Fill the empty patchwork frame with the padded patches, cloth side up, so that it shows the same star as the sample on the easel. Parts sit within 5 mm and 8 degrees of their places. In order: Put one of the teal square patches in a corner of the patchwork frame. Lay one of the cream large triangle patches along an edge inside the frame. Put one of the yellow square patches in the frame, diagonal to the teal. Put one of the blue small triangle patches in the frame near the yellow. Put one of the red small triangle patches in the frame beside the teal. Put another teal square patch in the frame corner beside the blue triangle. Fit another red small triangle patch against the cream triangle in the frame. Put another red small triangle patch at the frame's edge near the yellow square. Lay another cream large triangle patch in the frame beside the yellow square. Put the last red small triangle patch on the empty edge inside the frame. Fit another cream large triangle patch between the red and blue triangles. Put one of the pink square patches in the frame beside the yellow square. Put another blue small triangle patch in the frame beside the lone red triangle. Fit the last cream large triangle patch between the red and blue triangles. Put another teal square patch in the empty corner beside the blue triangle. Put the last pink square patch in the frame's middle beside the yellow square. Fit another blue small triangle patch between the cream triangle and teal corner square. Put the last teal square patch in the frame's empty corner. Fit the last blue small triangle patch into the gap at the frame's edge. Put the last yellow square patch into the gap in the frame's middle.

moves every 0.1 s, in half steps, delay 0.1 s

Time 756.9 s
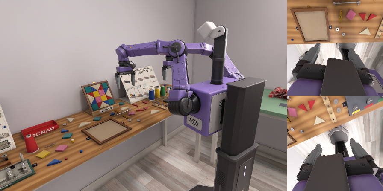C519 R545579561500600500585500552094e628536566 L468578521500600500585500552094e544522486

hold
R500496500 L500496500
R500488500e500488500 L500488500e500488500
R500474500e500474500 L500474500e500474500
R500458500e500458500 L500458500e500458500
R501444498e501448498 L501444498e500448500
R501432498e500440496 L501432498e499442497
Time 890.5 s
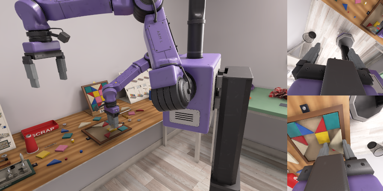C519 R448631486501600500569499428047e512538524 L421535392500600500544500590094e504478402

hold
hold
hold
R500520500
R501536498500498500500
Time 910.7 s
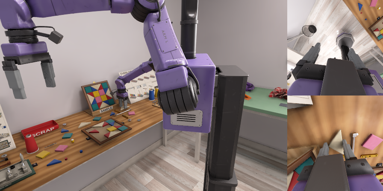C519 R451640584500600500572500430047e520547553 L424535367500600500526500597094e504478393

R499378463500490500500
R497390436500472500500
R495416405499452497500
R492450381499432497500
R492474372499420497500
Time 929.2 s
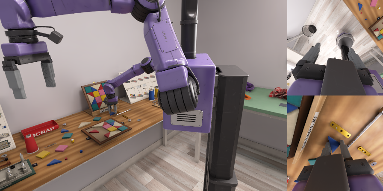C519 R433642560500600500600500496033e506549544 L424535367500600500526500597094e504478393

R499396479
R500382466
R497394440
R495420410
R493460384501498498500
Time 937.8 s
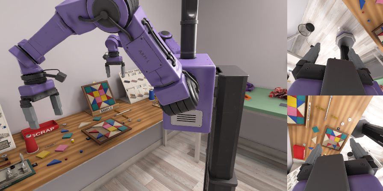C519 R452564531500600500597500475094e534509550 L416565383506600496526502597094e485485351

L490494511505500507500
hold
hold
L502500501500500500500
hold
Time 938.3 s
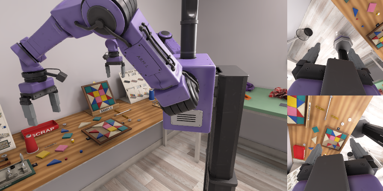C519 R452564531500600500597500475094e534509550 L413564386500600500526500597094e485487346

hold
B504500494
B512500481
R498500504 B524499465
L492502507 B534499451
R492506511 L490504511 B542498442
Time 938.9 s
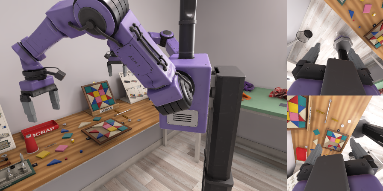C519 R455563537500600501595501470094e537509552 L408564394500600501531500595094e476487352

R494506508 B546498435
R501502503 B547497431
B545498433
B540498440
B532499452
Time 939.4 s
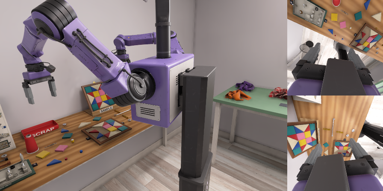C519 R460564565500600500587500450094e545509562 L384565435500600500551500586094e439487382

B522499465
R501496494 B511500483
L503496490
R501494489 L504496488
R501496494
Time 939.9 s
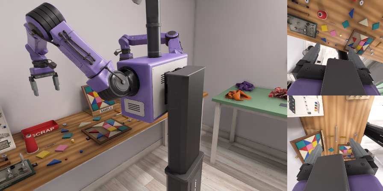C519 R466565580500600500580500440094e549509565 L375565461500600499561500579094e426487397

hold
hold
hold
hold
hold
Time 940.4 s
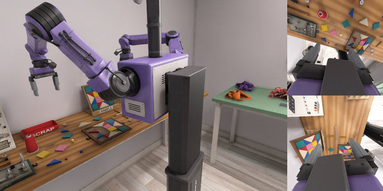C519 R467565580500600500580500440094e550509565 L375564461500600500561500579094e426487397

hold
hold
hold
L504520522500494500500
L509540543500484500468
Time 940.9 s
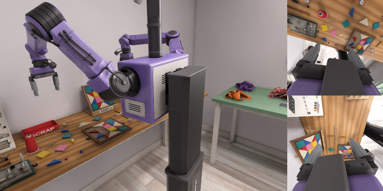C519 R467564579500600500580500440094e550509565 L375564461500600500561500579094e426487397

L515566571500466500500
L517582592500448500500
L519596607500430500500
L521602615500418500500
L521604615502410501500e501540633
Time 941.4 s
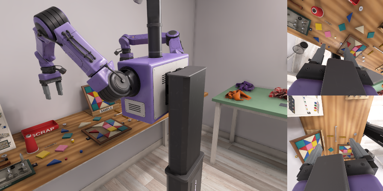C519 R467564579500600500580500440094e550509565 L378576473500600499541500591062e424489412

L522602613502406501500e504550631
L522602613502404501500e509560626
L522602613502404501500e512572624
L523604616502406501500e516584621
L523606616501408503500e518596613
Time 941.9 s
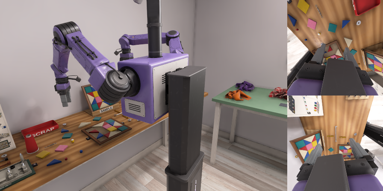C519 R467564579500600500580500440094e550509565 L382596495501600499480501598062e425499438

L523608616501416503500
L522608609502428501500
L519608589502448501500
L513604566504466502500
L508588540
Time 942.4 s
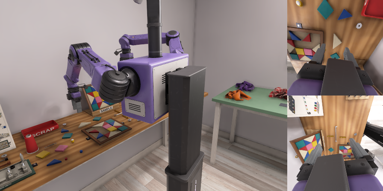C519 R467564580500600500580500440094e550509565 L386616516501600499433501574062e428520457

L504568522
L502542513
hold
hold
hold
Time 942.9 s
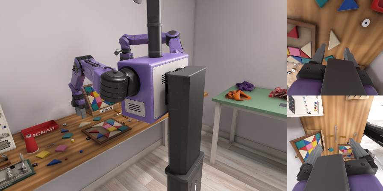C519 R467564580500600500580500440094e550509565 L387629522500600500428500569062e428533462

L498500499500500500500
hold
hold
L501530498
L502558496
L502576496
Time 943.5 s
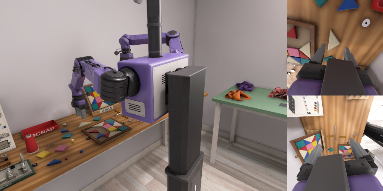C519 R467564579500600500580500440094e550509565 L387631522500600500427500569062e428533462

L501570498
L500552500
L500534500
hold
hold
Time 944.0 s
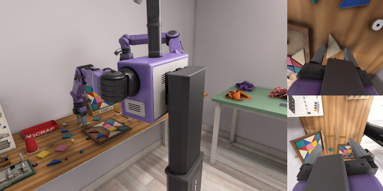C519 R467564580500600500580500440094e550509565 L387643522500600500427500569062e428544462

hold
L501502498500500500481
hold
hold
L500500500500502500492
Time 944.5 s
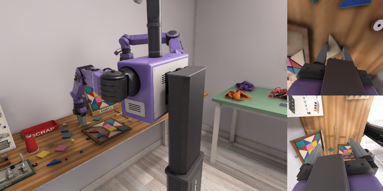C519 R467564580500600500580500440094e550509565 L387643522500600500427500569048e428544462

hold
hold
L500500500500500500504
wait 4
L501486498
L503470499501500498500
L505444494
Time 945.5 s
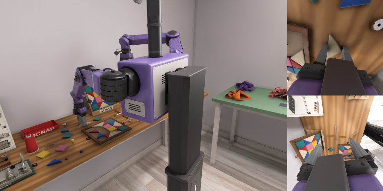C519 R467564580500600500580500440094e550509565 L387643521500600500428500569047e428544462

L510418489501502498500
L516392481500508500500
L523376474500520500500
L537392459498542499500
L550420443498564499500
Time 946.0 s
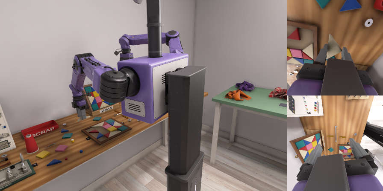C519 R467564580500600500580500440094e550509565 L389630520500600501429499571047e429527461

L558462436498580499500e503410452
L560494432498590499500
L558516436498594499500
L556526439500596500500
L554530440501596498500
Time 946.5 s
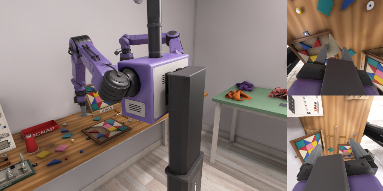C519 R467564579500600500580500440094e550509565 L399619508500600500473500596047e430509453

L554532440501594498500
L556534436500594500500
L558534436500594500500
L560536432500590500500
L559534434498582499500
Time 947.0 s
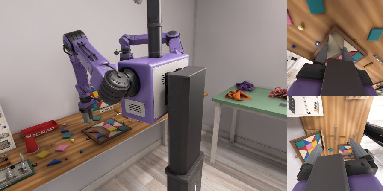C519 R467564579500600500580500440094e550509565 L409625496500600501536499593047e427505446

L552530444498562499500
L540522458500540500500e497496494
L525514473500522500500
L515508485
L506504492
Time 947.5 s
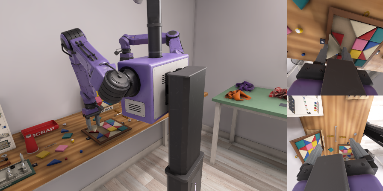C519 R467564579500600500580500440094e550509565 L419631486500600500570500571047e426503444

hold
hold
hold
L500520500
L500538500
L501546498
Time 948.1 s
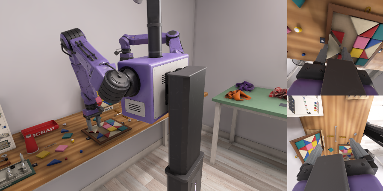C519 R467564579500600500580500440094e550509565 L420632485500600500571500570047e426503444

L501540498
L500530500
L500522500
L500514500
L500510500
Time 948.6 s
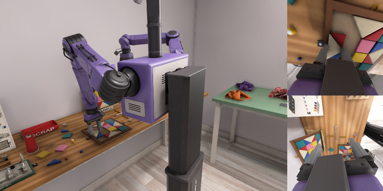C519 R467564580500600500580500440094e550509565 L420639485500600500571500570047e425509448

hold
hold
hold
hold
L501500498500500500510
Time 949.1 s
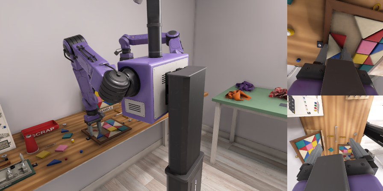C519 R467564580500600500580500440094e550509565 L420641485500600500571500570047e425510449

L501500498500500500504
hold
hold
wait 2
L500490500
L497478501
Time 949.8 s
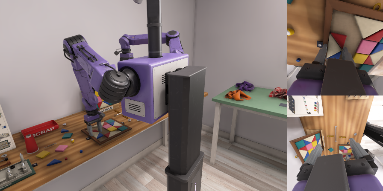C519 R467564580500600500580500440094e550509565 L420641485500600500571500570051e425510449

L487456500500496500500
L470436500500490500512
L443420502500476500500
L419414500500462500500
L398414501500444500500
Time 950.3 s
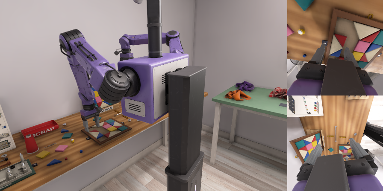C519 R467564580500600500580500440094e550509565 L415630485500600500566500575063e425504444

L387420500500432500500
L379436503500422500500e483496468
L376458501500418500500e477514484
L373486502500420500500e469536499
L376514501500428500500
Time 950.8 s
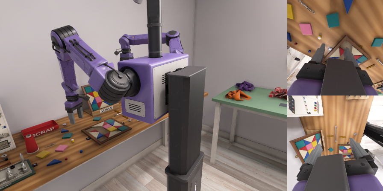C519 R467564579500600500580500440094e550509565 L392617485500600500525500597063e421501435

L399542499500446500500
L428562499499466502500
L460566499
L479556501
L491536500
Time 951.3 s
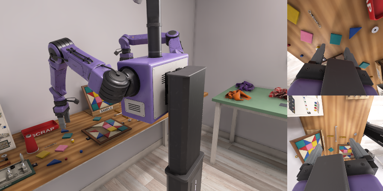C519 R467564580500600500580500440094e550509565 L376626485500600500495500600063e415512438

hold
hold
hold
hold
L502532501501500498500
L501562503
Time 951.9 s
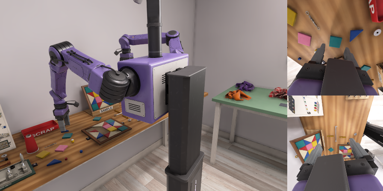C519 R467564579500600500580500440094e550509565 L375629485500600500495500600063e414516440

L502578501
L499574502
L500554500
L500534500
hold
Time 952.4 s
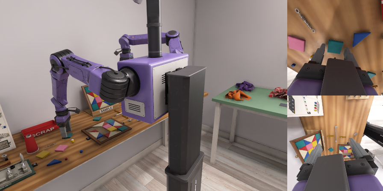C519 R467564580500600500580500440094e550509565 L375641486501600500495500600063e412525442

hold
L501504498
L500502500500500500480
hold
hold
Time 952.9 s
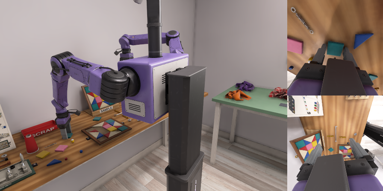C519 R467564580500600500580500440094e550509565 L375643485500600500495500600048e412526443

hold
L500500500500500500492
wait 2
L500486500
L503470499
L507444499
L515420497
L523392494500502500500e522412471
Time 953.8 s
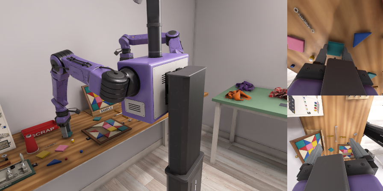C519 R467564580500600500580500440094e550509565 L375640486500600500495500600048e413523442

L534378491500508500500e531398462
L563390483500522500500e538396457
L594416475500536500500e545402460
L625450468498552499500e547416466
L640478465498564499500
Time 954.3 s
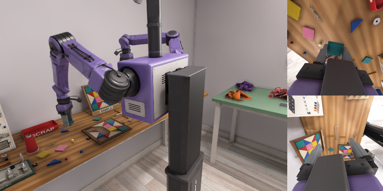C519 R467564580500600500580500440094e550509565 L382621484500600501500499600048e419505436

L645508465498572499500
L645530465498576499500
L642548466500574500500
L635558466501568498500
L622558469501556498500
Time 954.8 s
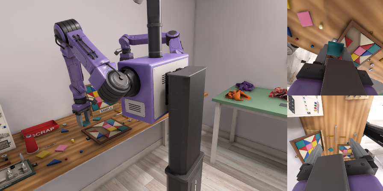C519 R467564579500600500580500440094e550509565 L411621477499600500547500588048e427495435

L607554472499544497500
L583542480498528499500
L560532484500516500500
L537520490500508500500
hold
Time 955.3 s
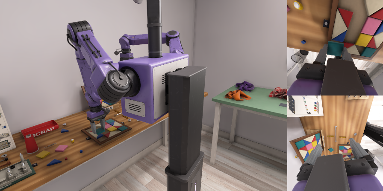C519 R467564580500600500580500440094e550509565 L430630472500600500570500571048e435496445

L508504497
hold
hold
hold
L501518498
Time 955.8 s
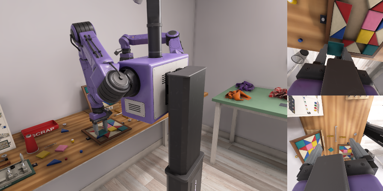C519 R467564579500600500580500440094e550509565 L433632471500600500571500570048e437496447

L504536497
L502544496501502498500
L501540498
L500530500
L501522498500500500500
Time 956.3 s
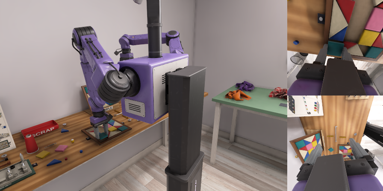C519 R467564580500600500580500440094e550509565 L433638471500600500572499570048e436501451

L501514498
hold
L500506500
L500504500
hold
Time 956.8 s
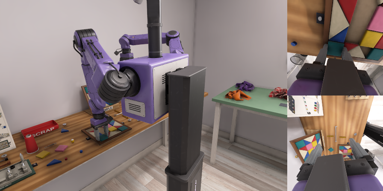C519 R467564580500600500580500440094e550509565 L433640471500600500572500570048e436503453

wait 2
L499504497
L501504498
hold
L503504499
L504504502
L501504503
L499504502
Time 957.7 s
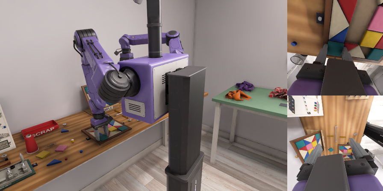C519 R467564580500600500580500440094e550509565 L433640471500600500572500569048e436503453

L498502499
L499502497
hold
L501502498
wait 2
L501500498
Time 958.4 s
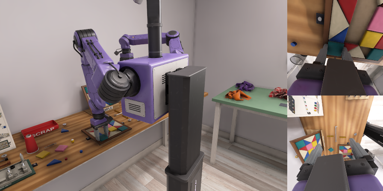C519 R467564580500600500580500440094e550509565 L433640471500600500572500570048e436503453

L501500498500500500510
L501500498500500500504
hold
hold
hold
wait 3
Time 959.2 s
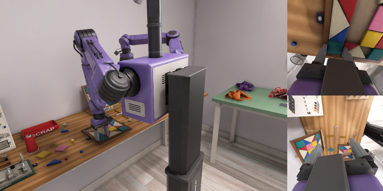C519 R467564579500600500580500440094e550509565 L433640471500600500572500570052e436503453

L499490502
L497476501
L488454496
L474434489500496500511e479452433
L450416483500488500500e467442404
L427408476500478500500e461442385
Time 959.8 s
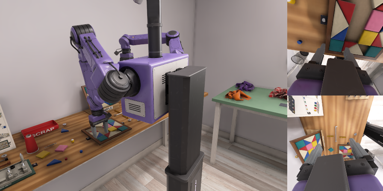C519 R467564580500600500580500440094e550509565 L431633470500600500571500570063e435499448

L408410468500468500500e461452380
L393420463500458500500
L382444459498450499500
L374466457498442499500
L367486456498440499500
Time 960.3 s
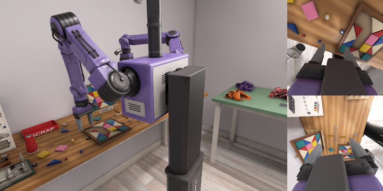C519 R467564579500600500580500440094e550509565 L412618464500600500552500585063e428490427

L366496455500440500500
L366510455499444502500
L375522458499452502500
L403546465499466502500
L433562477499480502500e453558503
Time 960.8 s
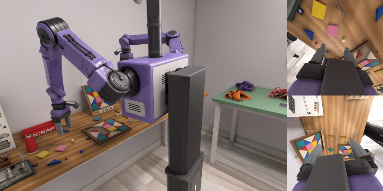C519 R467564579500600500580500440094e550509565 L387618456501600500517500599063e420495419

L462566487e461554509
L479556493e472542510
L490536497e484526510
Le493512505
hold
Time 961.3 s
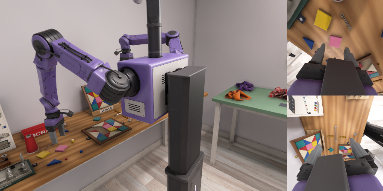C519 R467564580500600500580500440094e550509565 L380629453500600500511500599063e412504420

hold
hold
L500532500500502500500
L502560501501504498500
L503576499
L502572501
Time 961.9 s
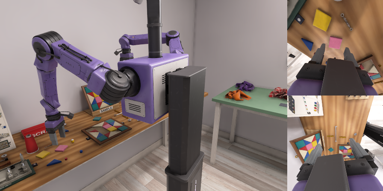C519 R467564579500600500580500440094e550509565 L380633453500600500512500599063e411507421

L500552500
L500534500
hold
hold
L500502500
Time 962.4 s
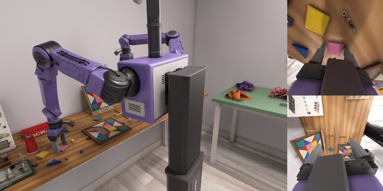C519 R467564580500600500580500440094e550509565 L380643453501600500513500599063e407515424

L500502500499500502480
hold
hold
hold
hold
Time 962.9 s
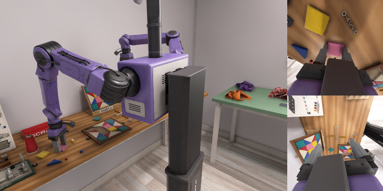C519 R467564580500600500580500440094e550509565 L380643453500600500512500599048e408515425

L501500498500500500492
hold
hold
L500500500
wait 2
L500486500
L503470499
L505446503
L511426506
